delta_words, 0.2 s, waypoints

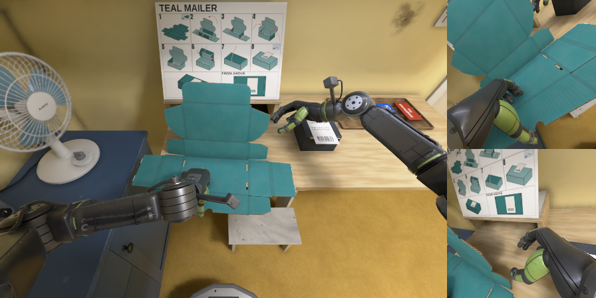R 181 446 500, -76 63 -15, -8 14 99, 48, tips 15 15 124, 23 76 125, 6 78 125, -10 40 66, -21 39 60. L -58 536 292, 1 100 7, -9 7 -99, 89, tips 15 12 123, 21 -88 125, 4 -95 125, -13 -80 122, -27 -79 110. Base. Head 0 49. Camera 1410, 0 75 66, 100 0 0

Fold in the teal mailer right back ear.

R left 6 down 18 away 9 tipaway 2 cw 1 tipright 5 close 10t500505500i500496500m500496500r500500500l500500500 L down 2 away 1 tipnear 6 tipleft 1 close 19t500493502i500512500m500513501r500504500l500502499 B500500500
